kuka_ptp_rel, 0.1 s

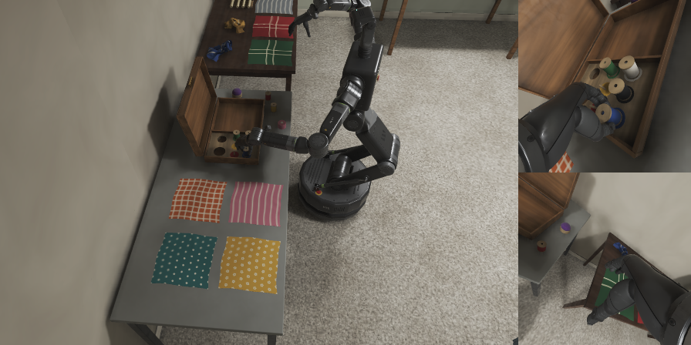R joints 129 75 -102 120 -92 75 -143, 420 -301 1123, 0 0 -100, 98 17 0, 96, tips 15 -12 123, 21 106 124, 4 106 125, -13 107 122, -28 104 102. L joints 33 72 -32 81 93 -54 -31, 481 493 869, 0 0 -100, -91 42 1, 29, tips 16 -23 124, 24 -68 125, 6 -66 126, -10 -43 56, -22 -42 51. Torso joints 293. Base. Camera -55 1702 2336, 22 -58 -78, -94 -34 -2

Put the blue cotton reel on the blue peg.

L: PTP_REL {A1 -0.16, A2 -0.12, A3 -0.05, A4 0.01, A5 -0.11, A6 0.22, A7 0.02}
L: GRIP(14.3)
